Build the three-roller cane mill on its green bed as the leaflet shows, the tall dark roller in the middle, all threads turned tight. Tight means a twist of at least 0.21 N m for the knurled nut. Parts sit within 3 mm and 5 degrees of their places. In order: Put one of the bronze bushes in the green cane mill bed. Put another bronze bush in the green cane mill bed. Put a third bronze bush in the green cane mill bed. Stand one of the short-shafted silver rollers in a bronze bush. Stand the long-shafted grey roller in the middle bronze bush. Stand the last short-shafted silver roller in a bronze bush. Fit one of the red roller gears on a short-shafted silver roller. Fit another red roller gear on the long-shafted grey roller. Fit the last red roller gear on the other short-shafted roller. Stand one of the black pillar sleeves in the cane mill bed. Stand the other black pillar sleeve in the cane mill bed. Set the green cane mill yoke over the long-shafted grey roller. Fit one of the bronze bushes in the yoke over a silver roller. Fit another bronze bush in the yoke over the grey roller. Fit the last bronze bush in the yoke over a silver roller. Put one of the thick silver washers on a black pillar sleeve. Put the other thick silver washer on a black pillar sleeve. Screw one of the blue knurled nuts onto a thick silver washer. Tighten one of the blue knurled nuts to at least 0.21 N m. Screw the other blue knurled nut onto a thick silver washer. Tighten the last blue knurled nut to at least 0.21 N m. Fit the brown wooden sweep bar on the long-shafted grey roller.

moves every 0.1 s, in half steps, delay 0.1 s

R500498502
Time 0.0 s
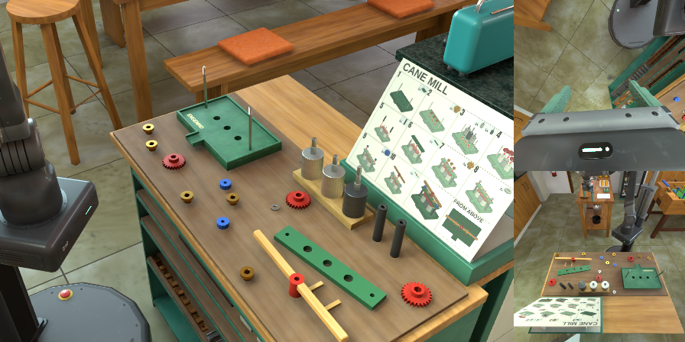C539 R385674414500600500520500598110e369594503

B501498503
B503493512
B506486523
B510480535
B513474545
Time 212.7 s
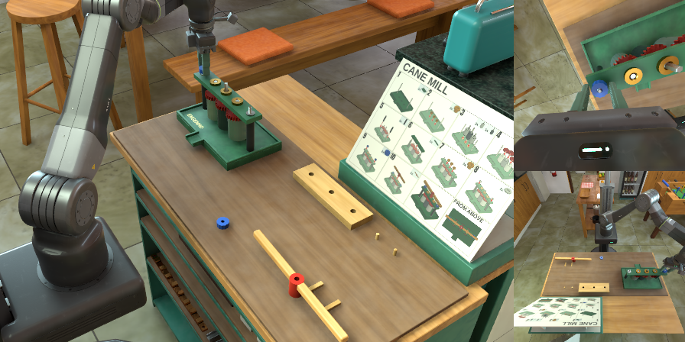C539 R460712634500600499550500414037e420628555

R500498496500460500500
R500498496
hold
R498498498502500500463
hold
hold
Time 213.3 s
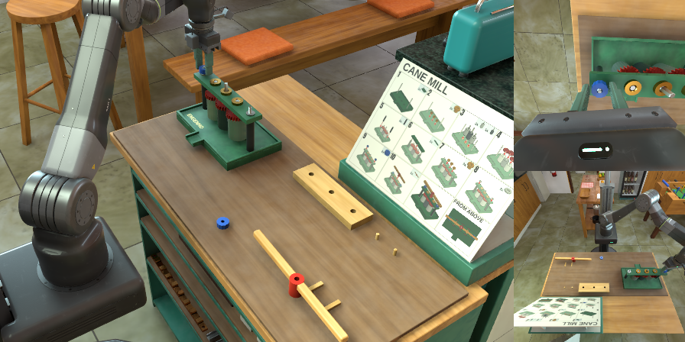C539 R460712634500600500565500424037e420628554

hold
hold
R500498498500500500500
hold
hold
R498498498500524500500
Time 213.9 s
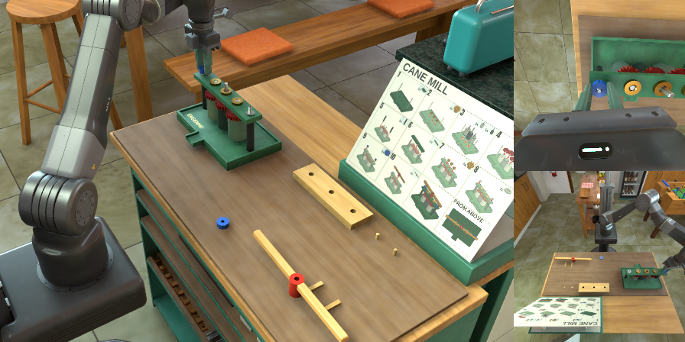C539 R460712634500600500565500424027e420628555

R498498498500566500500
R498498498500594500500
R498498498500604500500
R500498498500606500500
R500498498500606500500
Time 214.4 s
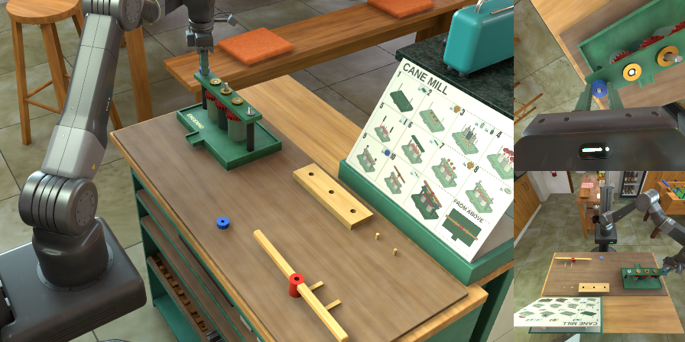C539 R460712634499600500490500400027e420628554

R500498498500606500500
R498498498500606500500
R498498498500606500500
R498498498500606500500
R498498498500606500500
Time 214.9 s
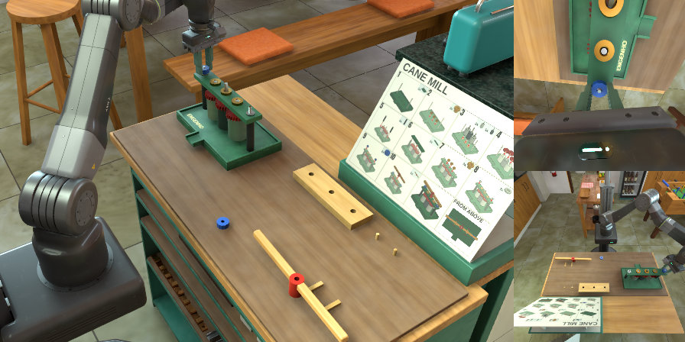C539 R460712634500600500417500444027e420627554

R500498498500604500500
R500498498500604500500
R500498498500606500500
R498498498500606500500
R498498498500606500500
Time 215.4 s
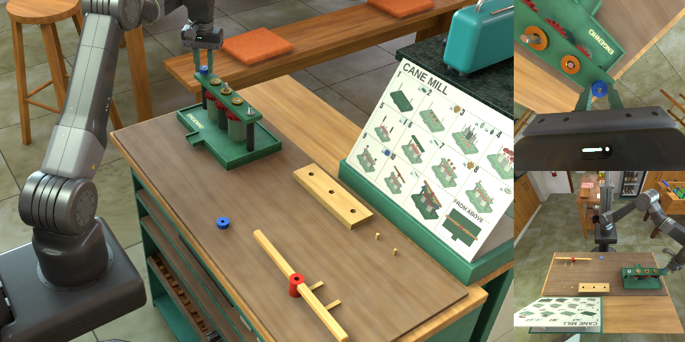C539 R460712634500600500407500538027e420627554

R498498498500606500500
R500498498500606500500
R500498498500606500500
R500498498500606500500
R498498498500606500500
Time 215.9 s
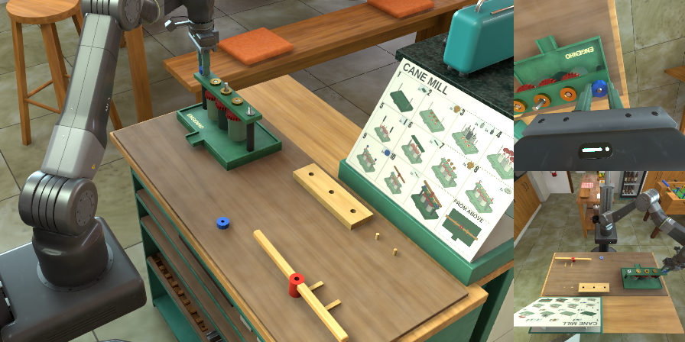C539 R460712634500600500480500598027e420628554

R498498498500606500500
R498498498500606500500
R498498498500606500500
R500498498500606500500
R500498498500606500500
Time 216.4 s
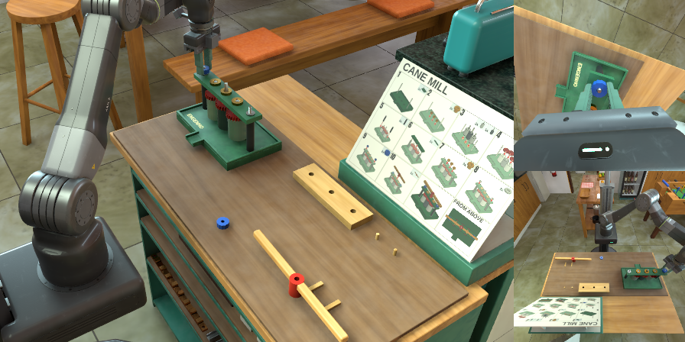C539 R460713634500600500570500571027e420628555

R500498498500606500500
R498498498500604500500
R498498498500582500500
R498498498500540500500
hold
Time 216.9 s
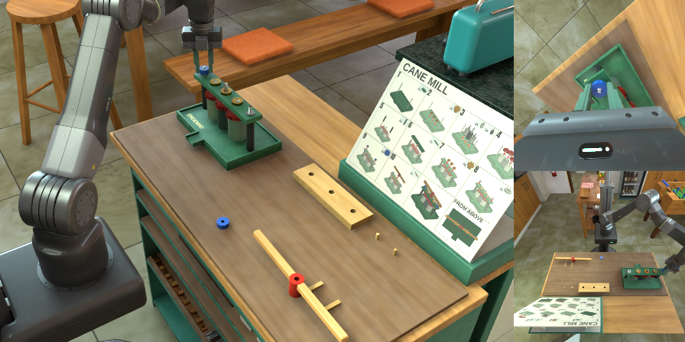C539 R460713634500600499600500494027e420628555

R500498498500502500500
hold
hold
R498498498500498500510
hold
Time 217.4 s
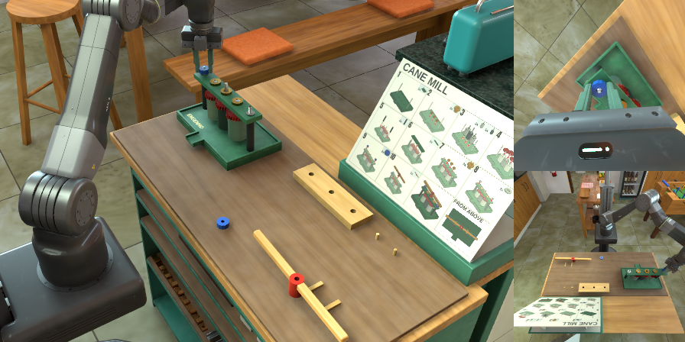C539 R460713634500600499600500492027e420628555

hold
hold
R500498498
hold
R500498496500478500500
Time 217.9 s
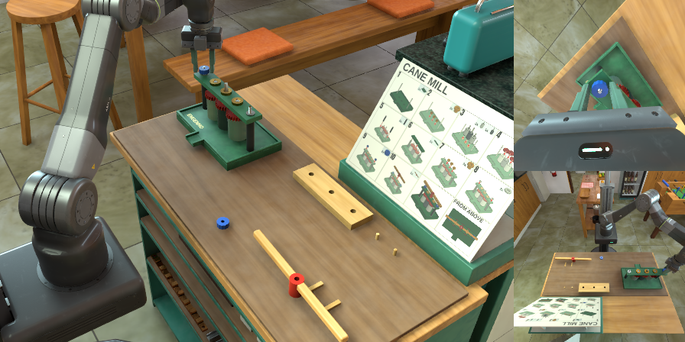C539 R460713634500600499600500493037e420628555

R498498498500436500500
R498498498500404500500
R500498498500394500500
R500496496502394500500
R500496496502396500500
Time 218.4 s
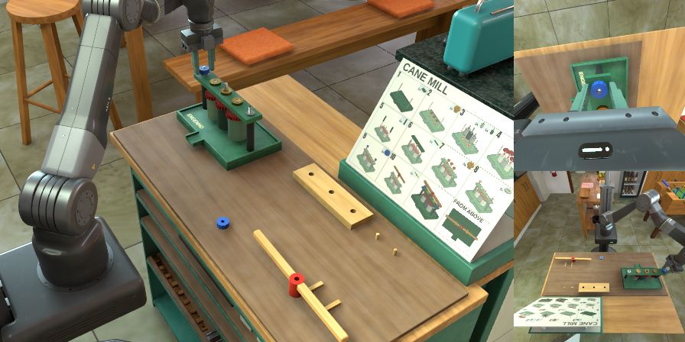C539 R460713635500600500574500567037e420628555

R500498496500396500500
R498500498500394500500
R498500498500394500500
R498498498500394500500
R500498498500394500500
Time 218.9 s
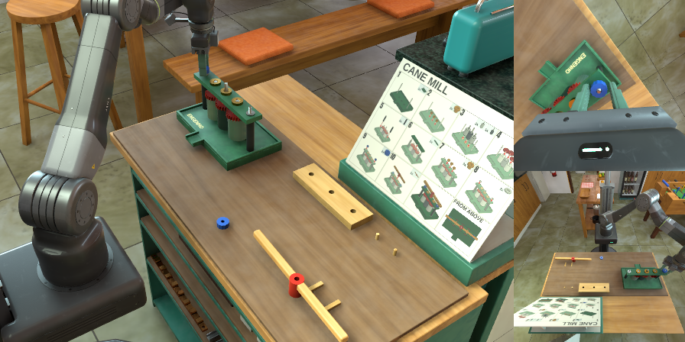C539 R460713634500600500486500599037e420628554

R500498498500394500500
R500498496500394500500
R498496496500394500500
R498496498500394500500
R498498498500394500500
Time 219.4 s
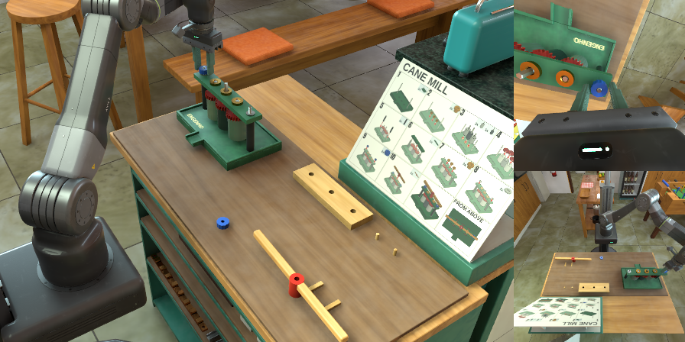C539 R460712635500600500406500534037e420628554

R500500498500394500500
R500498496500396500500
R498498496500396500500
R498498498500394500500
R498498498502394500500
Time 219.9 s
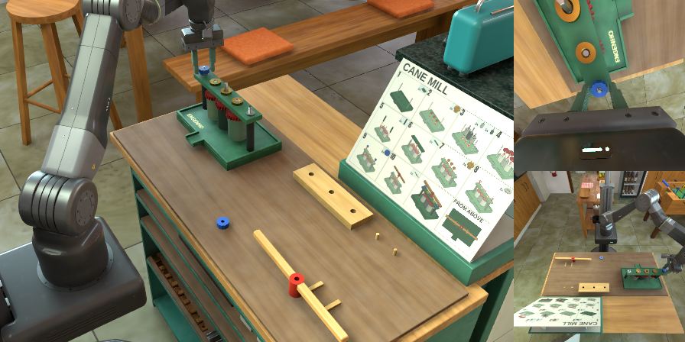C539 R460713634500600500414499449037e420628555

R500498498502394500500
R500496496500394500500
R500498496500394500500
R498498498500394500500
R500498498500394500500
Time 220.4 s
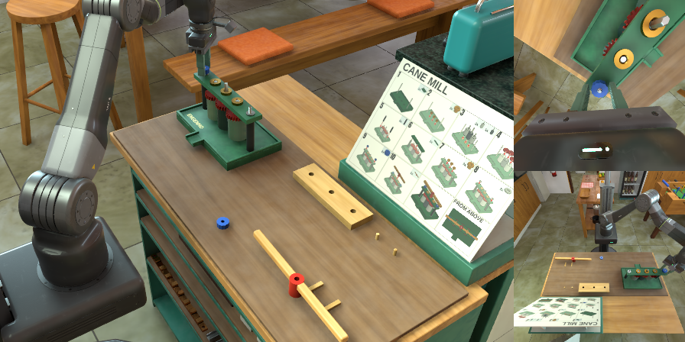C539 R460713634499600499494499400037e420628555

R500498498502394500500
R500496496502394500500
R498496496500418500500
R498498498500460500500
hold
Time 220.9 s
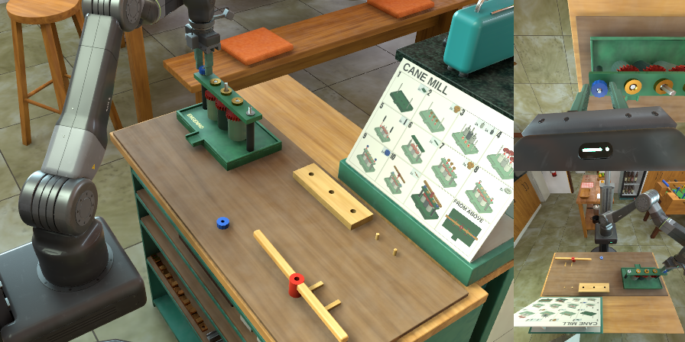C539 R460713634499600499565500424037e420628555

hold
R498496496500500500463
hold
R500498498
hold
hold
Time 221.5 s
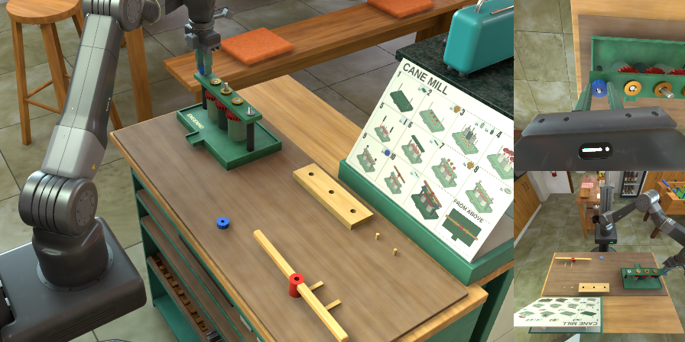C539 R460712634499600499566500425027e420628555

hold
R500498498502524500500
R500498498502566498500
R498498498500596498500
R498498500500604500500
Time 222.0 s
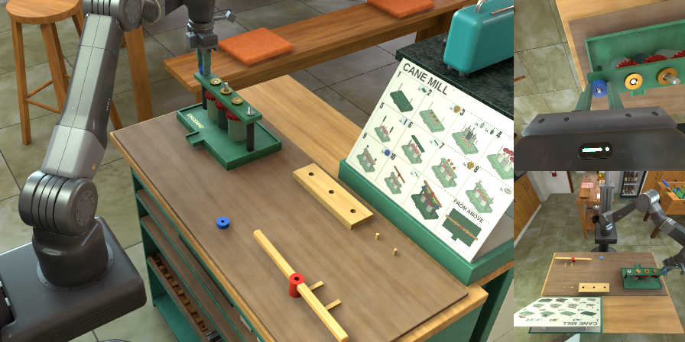C539 R460713634499600499530500405027e420628555

R498498498500606500500
R500498498500606500500
R500498498500606500500
R500498498500606500500
R500498498500606500500
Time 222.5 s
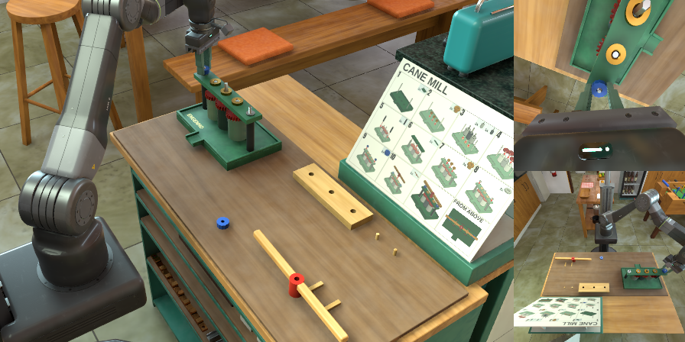C539 R460713634499600500437500422027e420628554

R500498498500606500500
R498498498500606500500
R498498498500606500500
R498498498500606500500
R500498498500606500500
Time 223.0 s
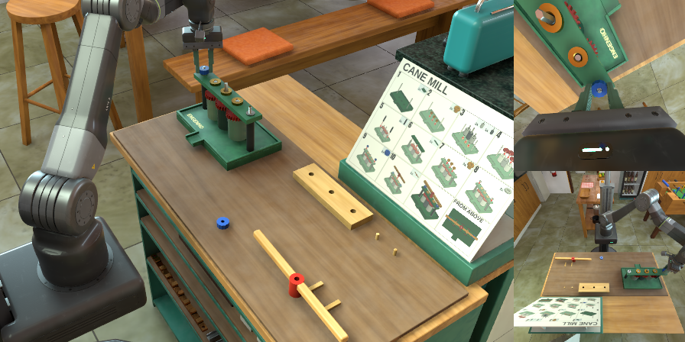C539 R460713634500600501400500509027e420627554

R500498498500606500500
R500498498500606500500
R498498498500606500500
R498498498500606500500
R498498498500606500500
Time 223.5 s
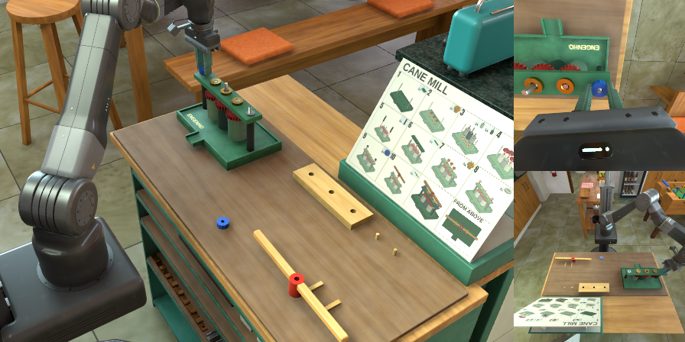C539 R460713634501600501453500588027e420627554

R498498498500604500500
R498498498500604500500
R498498498500606500500
R498498498500606500500
R498498498500606500500
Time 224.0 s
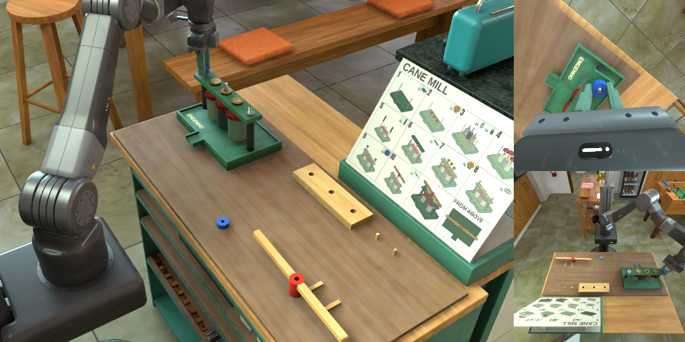C539 R460713634501600500546500589027e420628554

R498498498500606500500
R498498498500606500500
R498498498500606500500
R498498498500606500500
R500498498500582500500
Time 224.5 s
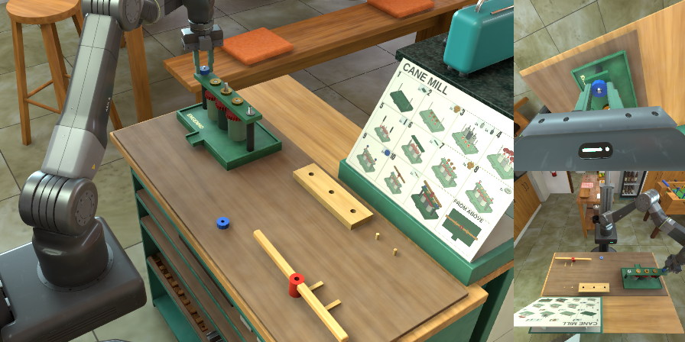C539 R460713634500600499599500511027e420628555

R500498498500540500500
R498498500500512500500
hold
hold
R498498498500498500510
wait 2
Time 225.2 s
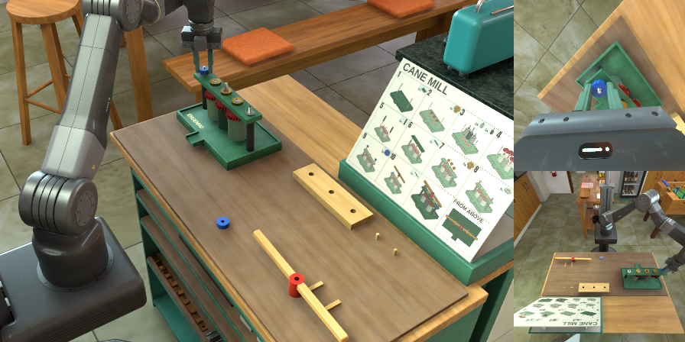C539 R460713634500600499600500492027e420628555

hold
R500498498
hold
R500498496502476500500
R500498496502436500500
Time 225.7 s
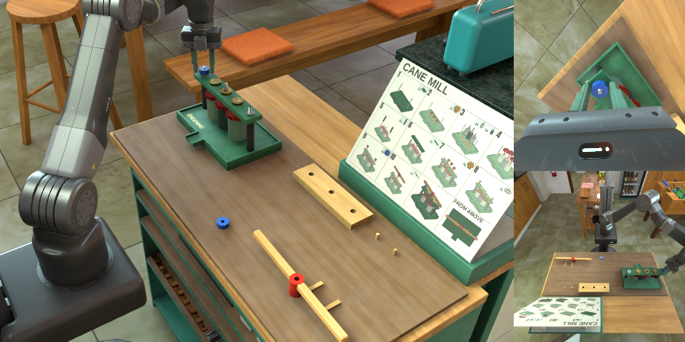C539 R460713635500600499600500494037e420628555

R500498498500406500500
R498498498500396500500
R498498498500394500500
R500496496500394500500
R500498498500394500500
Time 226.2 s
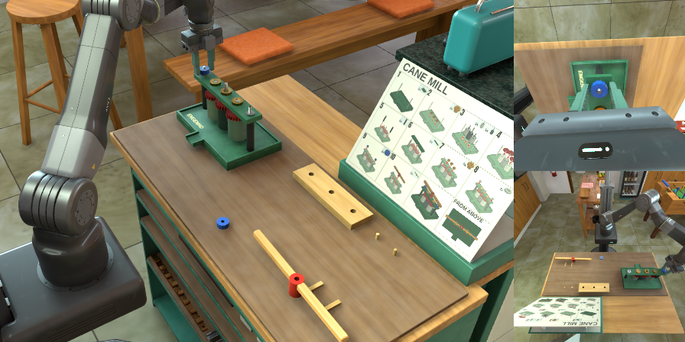C539 R460713634500600500568500573037e420628555

R500498498500394500500
R498498498500394500500
R498498496500394500500
R498498496500394500500
R500498498500394500500
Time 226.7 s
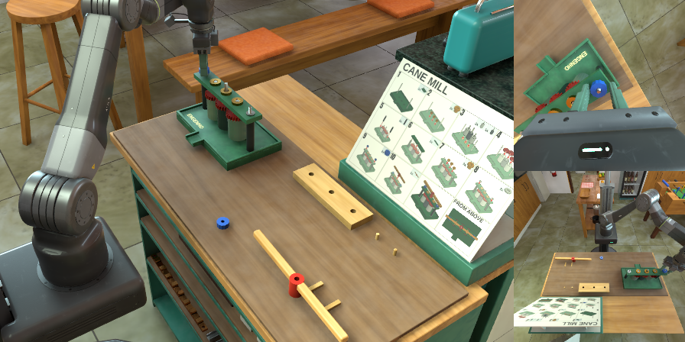C539 R460713634501600500476500597037e420628554

R500498498500394500500
R498498496500394500500
R498498496500394500500
R498498498500394500500
R500498498500396500500
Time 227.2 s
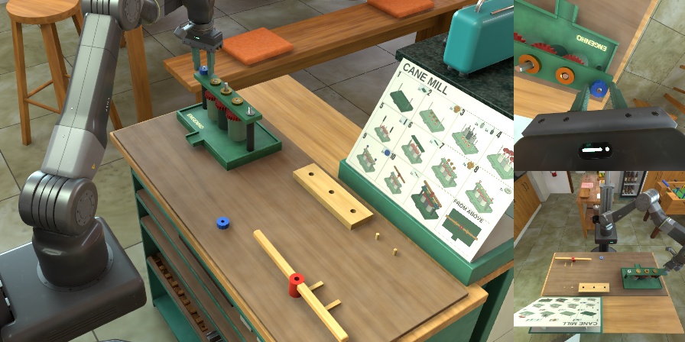C539 R460713634500600500406500534037e420628554

R500498498500396500500
R500498496500394500500
R498498496500394500500
R498498498500394500500
R498498498500394500500
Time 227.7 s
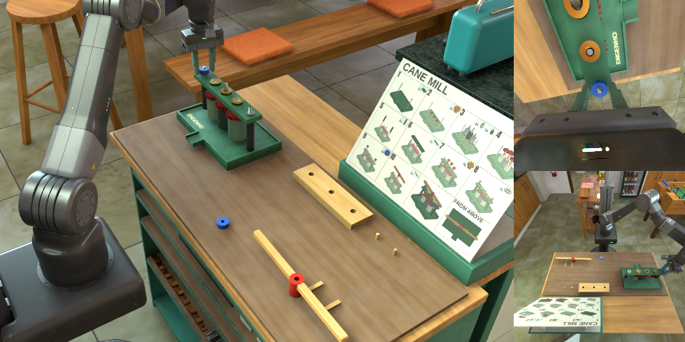C539 R460713634499600500419500441037e420628555

R500498498500394500500
R500496496502394500500
R500498496502394500500
R498498498500394500500
R498498498500394500500
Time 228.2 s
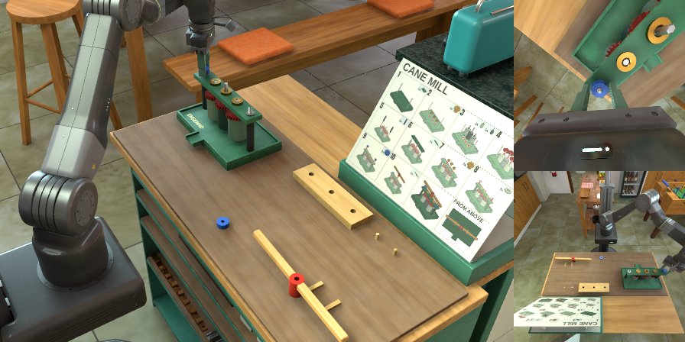C539 R460713634499600500504500400037e420628555

R498498498500396500500
R500496496502418500500
R500498498502460500500
R500498498500490500500
hold
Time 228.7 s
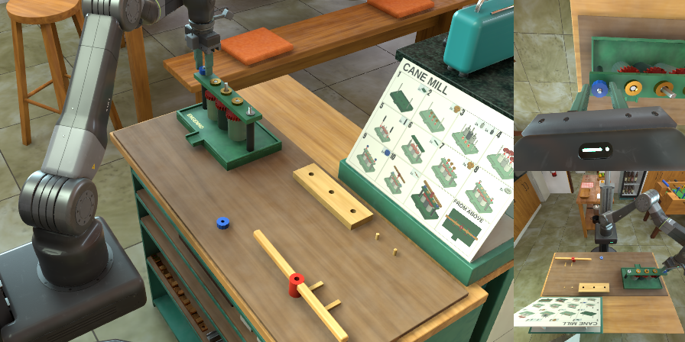C539 R460713634499600500565500424037e420628555

R498498498500500500463
hold
hold
hold
hold
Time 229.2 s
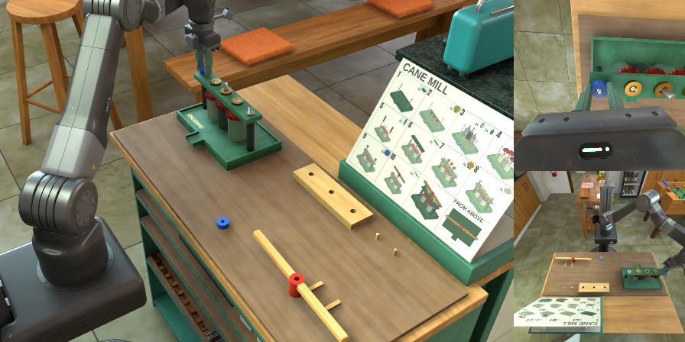C539 R460713634500600499565500424027e420628555

hold
R498498498500524500500
R498498498500568500500
R498498498500600500500
R498498498500610500500
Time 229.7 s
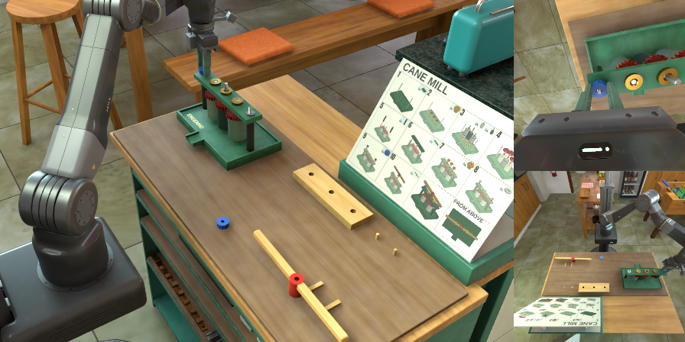C539 R460713634499600499529500404027e420628555

R498498498500610498500
R498498498500612498500
R498498498500612500500
R498498500500612500500
R498498500500612500500
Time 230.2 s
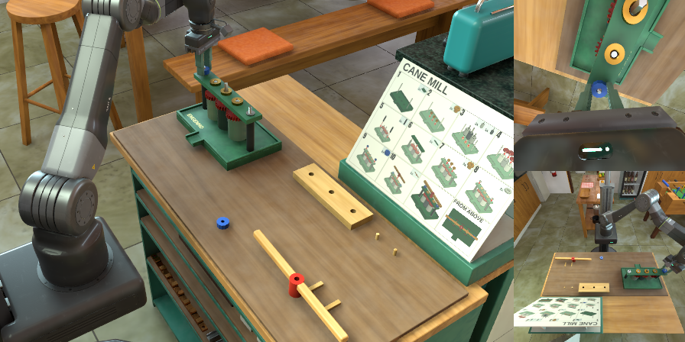C539 R460713634499600500433500425027e420628555

R498498500500612500500
R498498500500610500500
R498498500500610500500
R498498500500612500500
R500498500500612500500
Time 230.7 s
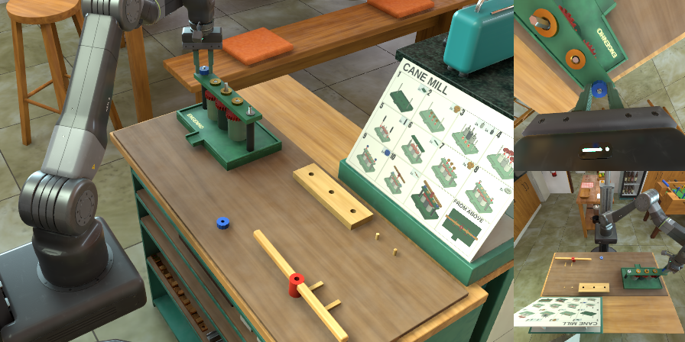C539 R460713634500600500402500518027e420628554

R500498500500612500500
R500498500500612500500
R500498500500610500500
R500498500500610500500
R500498500500612500500
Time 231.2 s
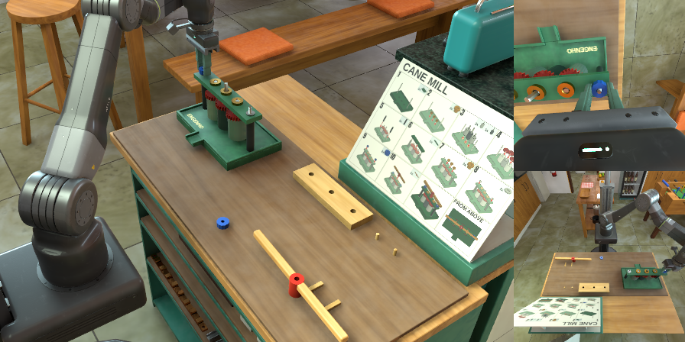C539 R460713634500600500463500593027e420628555

R500498498500612500500
R500498498500612500500
R500498498500612500500
R500498498500612500500
R500498498500612500500
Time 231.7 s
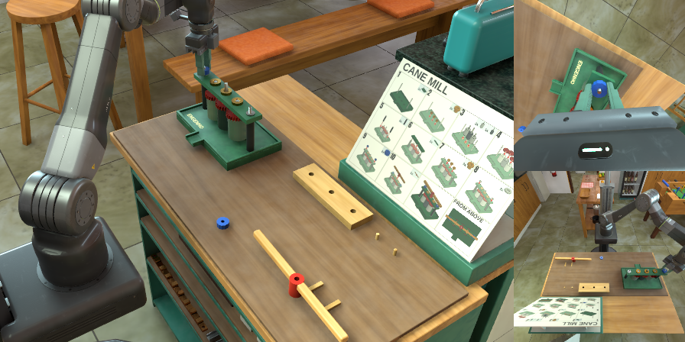C539 R460713634500600500560500580027e420628555

R500498498500588500500
R500498498500544500500
hold
hold
R500498498500504500510
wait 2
